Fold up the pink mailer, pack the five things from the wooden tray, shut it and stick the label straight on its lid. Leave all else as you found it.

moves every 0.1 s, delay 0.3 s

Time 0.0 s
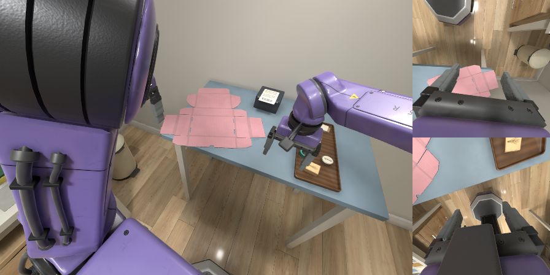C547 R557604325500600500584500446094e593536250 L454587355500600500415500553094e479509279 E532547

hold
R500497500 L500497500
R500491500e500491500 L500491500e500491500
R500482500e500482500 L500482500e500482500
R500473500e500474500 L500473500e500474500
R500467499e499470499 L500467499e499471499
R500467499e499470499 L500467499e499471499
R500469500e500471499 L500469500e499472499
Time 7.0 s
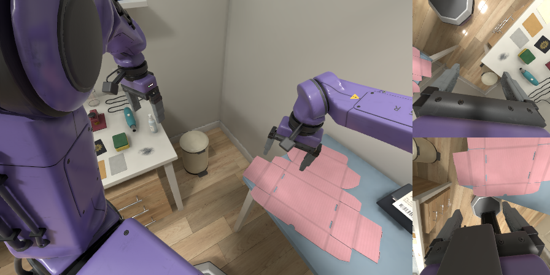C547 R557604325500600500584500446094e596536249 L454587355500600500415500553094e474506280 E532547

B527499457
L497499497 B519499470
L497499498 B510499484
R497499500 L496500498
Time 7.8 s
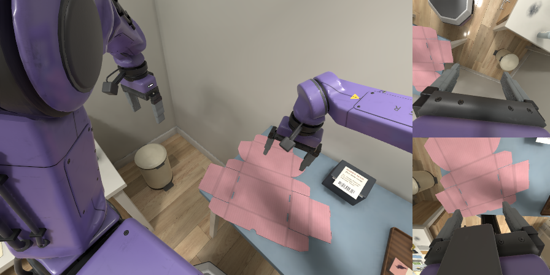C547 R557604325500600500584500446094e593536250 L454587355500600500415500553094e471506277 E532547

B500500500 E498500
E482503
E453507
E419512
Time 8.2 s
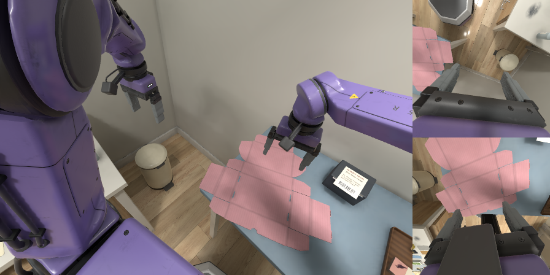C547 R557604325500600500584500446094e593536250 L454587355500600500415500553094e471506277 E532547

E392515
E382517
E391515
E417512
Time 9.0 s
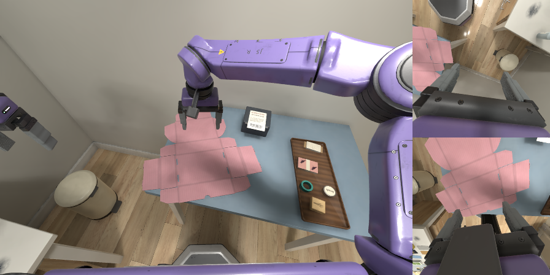C552 R488602342500600500600500509094e562534304 L388585303500600500400500491094e449504251 E495553

hold
hold
hold
hold
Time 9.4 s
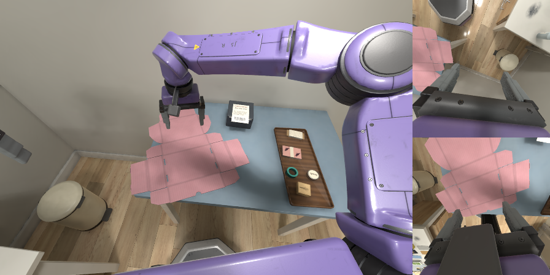C553 R483602341500600500599500514094e559534307 L384585298500600500401500486094e448504249 E492553

R499501501501500500500
R497503504503500501500
R494506507506500502500
R490509511509501504500
R486512515511501506500e501508505
R480513518514501509500e502511507
R474514519516500512500e502514508
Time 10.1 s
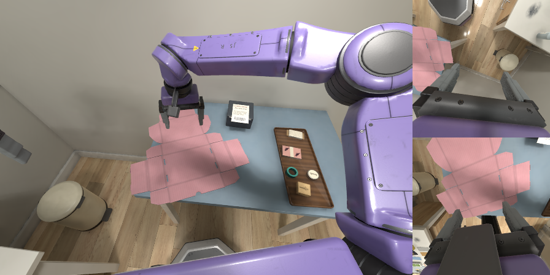C553 R482603342499600504599501514094e558535307 L384585298500600500401500486094e448504249 E492553

R467512518518499515500e502515508
R459510515518498519500
R451507509518496523500
R443502501516494528500
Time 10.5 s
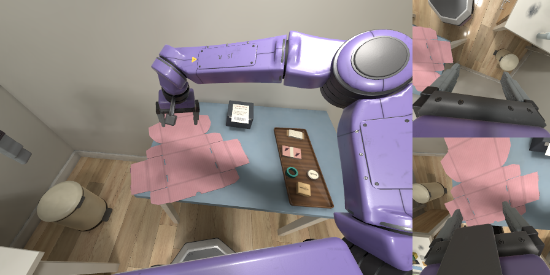C553 R475608348489598519599508513094e559539310 L384585298500600500401500486094e448504249 E492553

R437496491514491533500
R433488480511488537500
R432478471508484541500e507527510
R436468464505480543500e509530510
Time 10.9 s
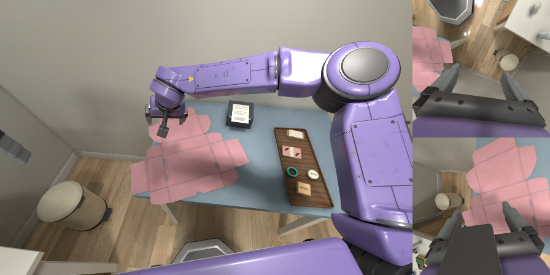C553 R460610351465586536593529521094e558544312 L384585298500600500401500486094e448504249 E492553

R444458460503477545500e512533510
R457452457502474544500e515535509
R473452455501470540500e517539508
R489459450500466534500e520540506
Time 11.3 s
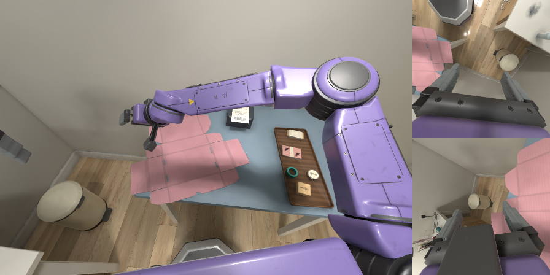C553 R438603343426559533567563539094e560553316 L384585298500600500401500486094e448504249 E492553

R504471445501463527500e521541504
R518488438502460518500e520541502
R530506432505457509500e518541500 Le500500500
R540524427509455500500e517537498
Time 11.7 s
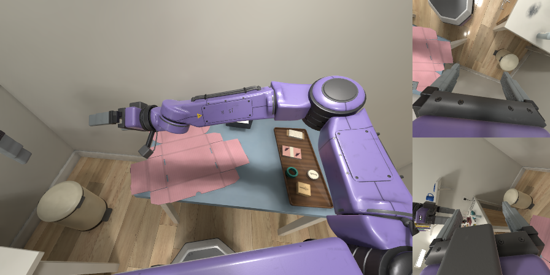C553 R429588328402520505520582554094e566565318 L384585298500600500401500486094e448504249 E492553

R548537424514455493500e514534497
R555547425519455487500e510527497
R562554433523458483500e509525496
R566559447526461479500e509521496
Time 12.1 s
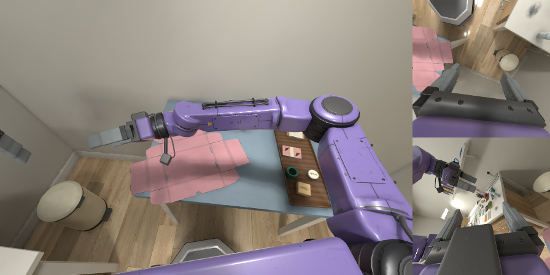C553 R438590306409511461484579559094e572577318 L384585298500600500401500486094e448504249 E492553

R568562464529466477500e507518496
R567563483532472476500e506516496
R563560501534477476500e508517495
R558554516536483477500e507515495
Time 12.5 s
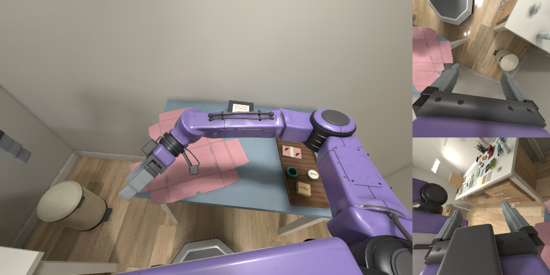C553 R457607285438539431468568567094e575584316 L384585298500600500401500486094e448504249 E492553

R552547528536488478500e506514495
R545539537536492480500e505512496
R539530542535495483500e505510496
R534522544533498485500e505510496
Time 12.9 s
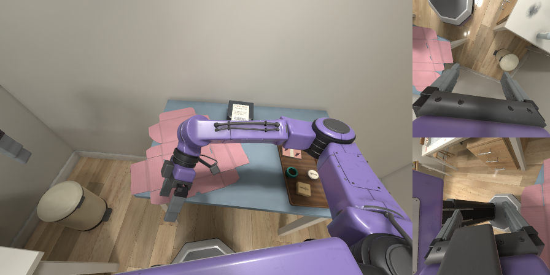C553 R477626284469575441465549580094e578590314 L384585298500600500401500486094e448504249 E492553

R529515544530500487500e504508497
R524509541527501490500e503507497
R519504536524502492500e503507497
R515501530520502494500e503504498
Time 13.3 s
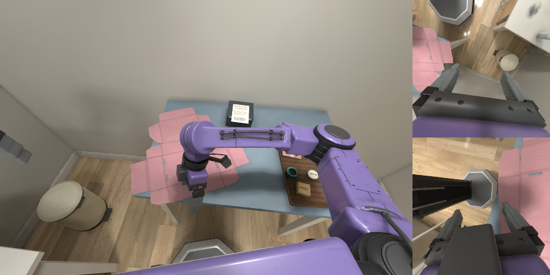C553 R490635297488595472468523592094e580593313 L384585298500600500401500486094e448504249 E492553

R512499523516502495500e502504498
R508499516511502497500
R505499510
hold
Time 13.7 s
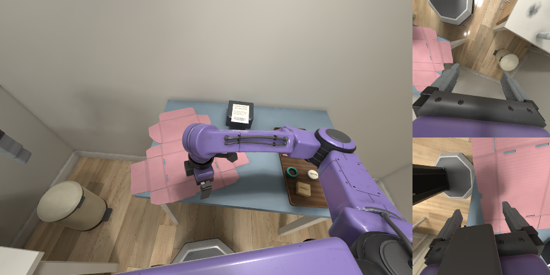C553 R496637308496600497471501596094e581595312 L384585298500600500401500486094e448504249 E492553

hold
hold
hold
hold
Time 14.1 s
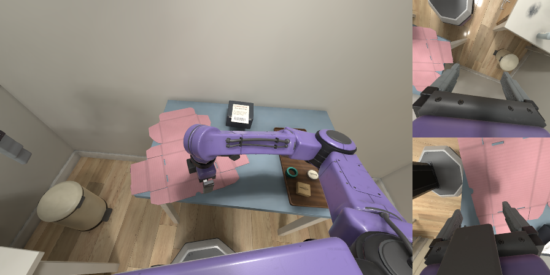C553 R497637312498600505472495596094e581595312 L384585298500600500401500486094e448504249 E492553

L502503501498500500500
L504509504496499500500e497502506
L508517509492498501500e494504512
L512526513489497502500e490505517
L517535517486497502500e487507523
L523543520485496503500e485510529
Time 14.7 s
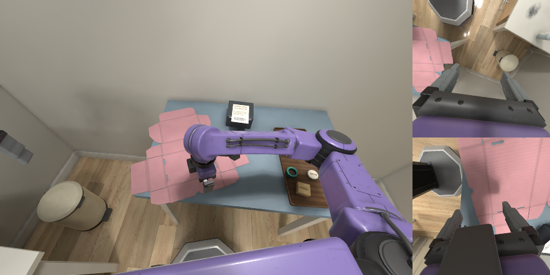C553 R497637312498600505472495596094e581595312 L385587298500600497401500486094e447505251 E492553

L529550522484496504500e482514533
L537557524484495506500e480518537
L545562526485495507500e478522539
L554567526487495507500e476527541
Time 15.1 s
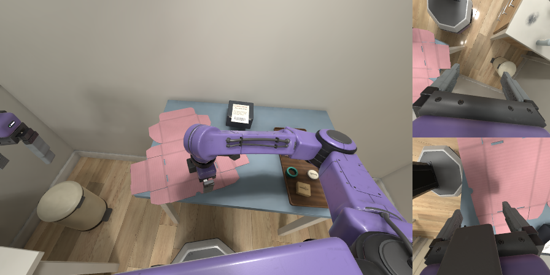C553 R497637312498600505472495596094e581595312 L391598304498598482402494482094e442508260 E492553

L564569526491495507500e475531542
L574570525495493506500e473536541
L584567525499490504500e472540540
L593562524503487501500e472545537
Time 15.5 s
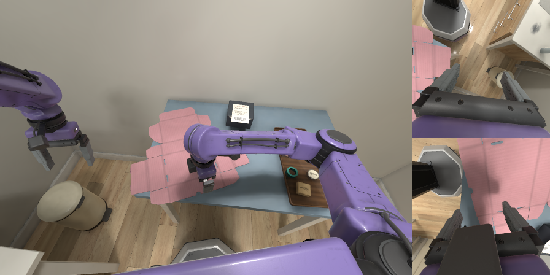C553 R497636312498600505472495596094e581595312 L405618312492593465404483479094e435516273 E492553

L599553525507483498500e471548534
L603542525510478495500e471550529
L603529528511472492500e471552525
L599517531511466489500e471553520
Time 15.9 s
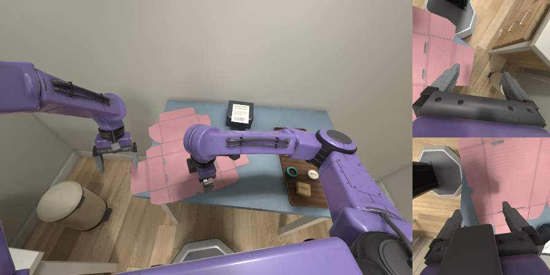C553 R497637312498600505472495596094e581595312 L432640320491592461407478470094e427530286 E492553

L590504536510461486500e471553515
L578494540508457484500e471552510
L564485545506454483500e473549506
L548480548503453483500e474547502
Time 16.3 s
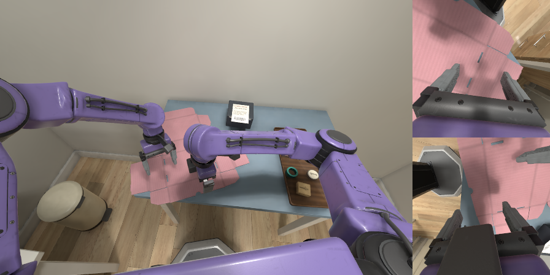C553 R497637312498600505472495596094e581595312 L465650329508595471420489441094e418547294 E492553

L532477550501453484500e476544499
L518477550499455485500e479540497
L506479548498458486500e480538495
L497482544497462486500e483532495
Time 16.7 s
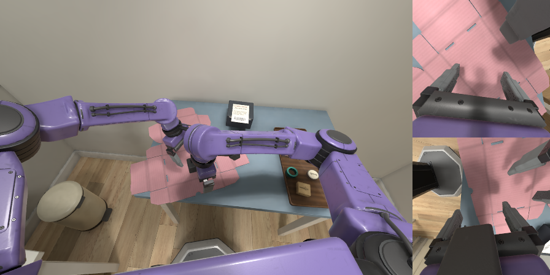C553 R497637312498600505472495596094e581595312 L485646343535593488457505410094e411562295 E492553

Re499500500 L491485539496466488500e485526493
L488489532497472490500e489521495
L489492524497479492500e491516495
L492495516498486495500e493511495
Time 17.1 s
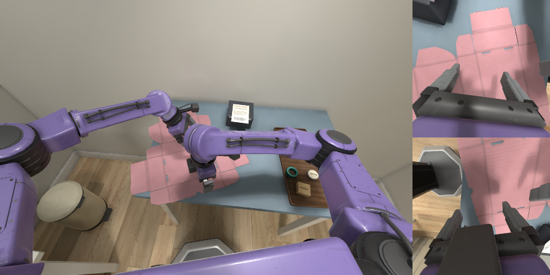C553 R497637312498600505472495596094e581595312 L488639358550586506503505400094e405573294 E492553

L495497509499492497500
hold
hold
hold
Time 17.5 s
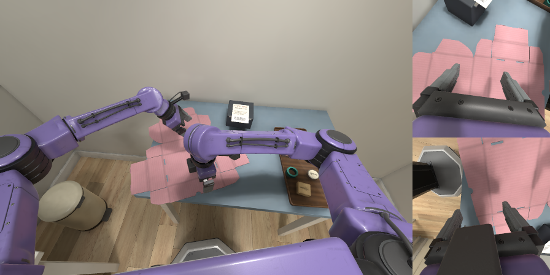C553 R497636312498600505472495596094e581595312 L485636366555582515526500404094e403577292 E492553

R500509500500500500494 L500513500500500500478
R500520499500500500486 L500528500500500500460
R501533499e501522491 L500546499500500500460e507522501
R501541499501500499495e502528488 L500554500500500500484e509528501
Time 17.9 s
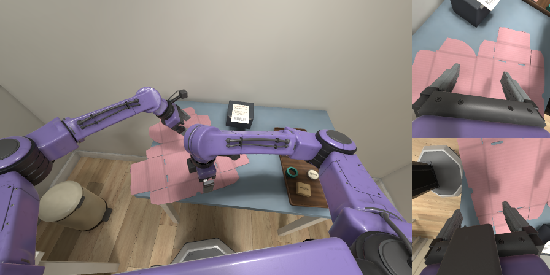C553 R497637312498600505472495596093e581596312 L484636366555582516528500404094e403578292 E492553

R501542499e502529487 L500551500e509527500
R500540499e501526487 L500540500e508521500
R500532500 L500525499e505512500
R500525502 Le502505500
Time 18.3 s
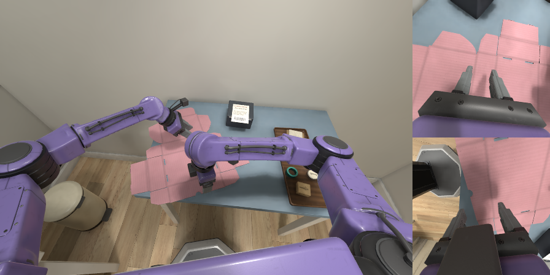C553 R497647312499600505472495596075e581603309 L484650366555582516528499404040e405585293 E492553

R498516507 L500510499500500501500
R497509513
R496503514
R497500513
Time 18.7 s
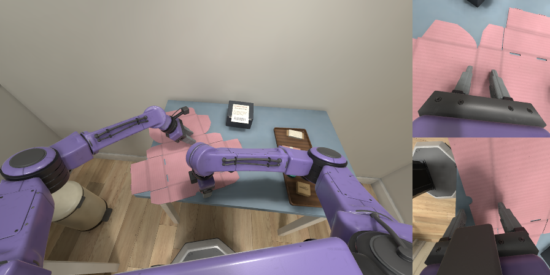C553 R497657312499600506472494596075e581609307 L484656367556581517528500404040e406588294 E492553

R498495510
R498487506
R498473507503500501500e500487507
R497461509505500502500e500481509
